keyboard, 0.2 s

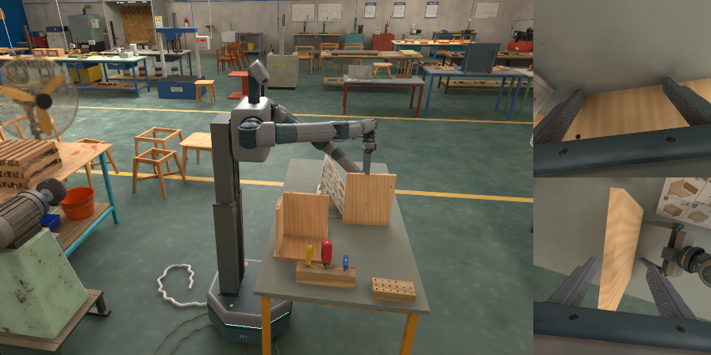R 552 885 1890, -2 97 -24, 11 24 96, 80. L 554 1201 1903, -8 71 -70, 99 0 -12, 128. Base. Camera 1220, -1 44 90, 100 1 0

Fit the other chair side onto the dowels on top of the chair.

R> d5 f5 s10 i3 l1 L> r1 s1
